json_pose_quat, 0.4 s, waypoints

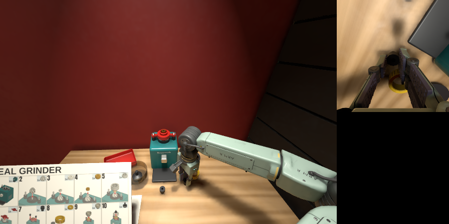R 599 67 37, 0 0 -100, 63 77 0, 23. Base. Camera 242 30 578, 83 29 -47, 33 -94 0
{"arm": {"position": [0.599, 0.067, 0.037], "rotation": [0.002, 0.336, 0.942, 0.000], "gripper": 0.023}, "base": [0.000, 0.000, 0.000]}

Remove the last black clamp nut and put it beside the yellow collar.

{"arm": {"position": [0.600, 0.068, 0.040], "gripper": 0.036}}
